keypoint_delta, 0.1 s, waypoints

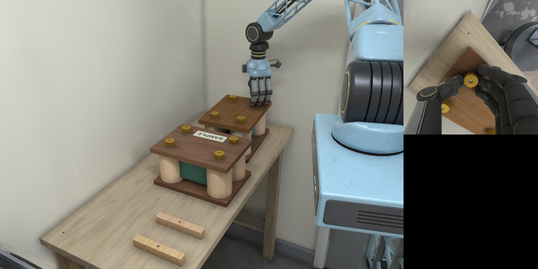R 216 580 1416, 0 100 0, 22 0 -98, 28, tips 0 -26 177, 30 24 178, 0 25 179, -30 22 178. Base. Camera 754, -1 47 88, 100 3 0

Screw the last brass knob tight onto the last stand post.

R500500500513500497488500504t500500499i500497500m500500500r500498500 B501500500
